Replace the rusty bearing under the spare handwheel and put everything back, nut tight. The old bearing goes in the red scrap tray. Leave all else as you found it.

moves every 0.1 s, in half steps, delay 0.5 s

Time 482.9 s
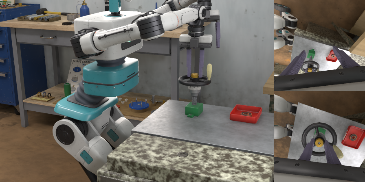C517 R557618674500600500600500492037e510557616 L578601731502594465600500506100e545561818

R500500500500390500500e502506501
R500500500500392500500
R500500500500400500500
R500500500500414500500
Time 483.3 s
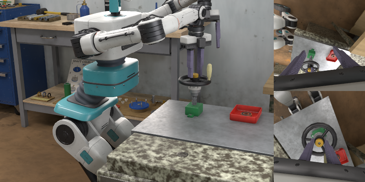C517 R557618674500600501573500568037e511561615 L578600731502594465600500506100e545561818

R500500500500450500500
R500500500500484500500
hold
R500500500500500500463
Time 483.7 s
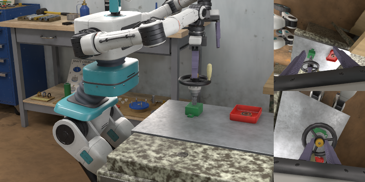C517 R557618674499600500500500600037e511563615 L578600731502594465600500505100e545561819

hold
hold
hold
hold
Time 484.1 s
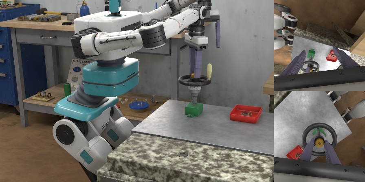C517 R557618674499600500469499595037e512563615 L578600731502594465600500505100e545561819

hold
R499500498500506500500
R499500498498536501500
R499500498498570501500
R500500500500594500500
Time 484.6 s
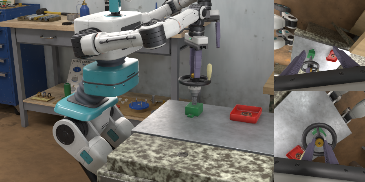C517 R557618674499600500469499595029e512563616 L578600731502594465600500506100e545561819

R500500500498606501500
R500500500498610501500
R500500500500610500500e493480498
R500500500500610500500
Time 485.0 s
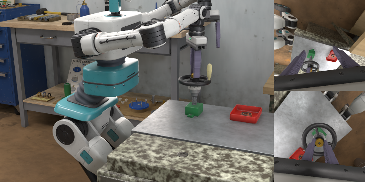C517 R557618674499600501496499600029e511563615 L578600731502594465600500506100e545561819

R500500500498610501500
R500500500498610501500
R500500500500610500500
R500500500500610500500
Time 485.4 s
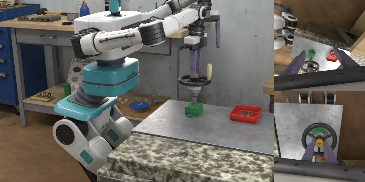C517 R557618674500600501570500572029e510560615 L578601731502594465600500505100e545561818

R500500500501610502500
R500500500500610500500
R500500500500610500500e493476506
R500500500501610502500
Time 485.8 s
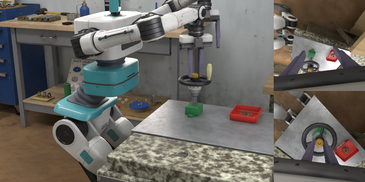C517 R557619674500600501600500497029e510557615 L578600731502594465600500506100e545561818

R500500500500610500500
R502500499500610500500
R502500499500612500500
R502500499498612501500
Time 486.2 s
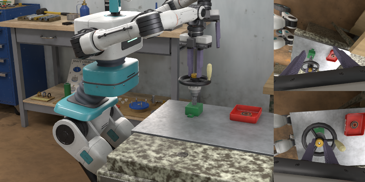C517 R557619674500600500573500431029e509554616 L578600731502594465600500506100e545561818

R502502499500610500500e493474511
R499502498500610500500
R499502498498610501500
R499502498498610501500
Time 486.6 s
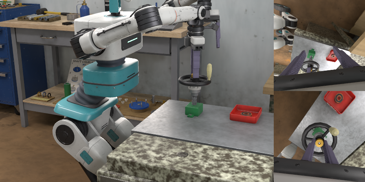C517 R557619674500600500487500401029e507548617 L578600731502594465600500506100e545561818

R499502498498608501500
R499502498498600501500
R499502498498586501500
R499502498499550502500
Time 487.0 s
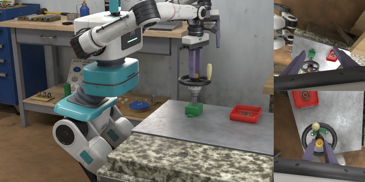C517 R557619674500600500418500443029e506543620 L578600731502594465600500505100e545561818

hold
R499500498500502500500
hold
hold
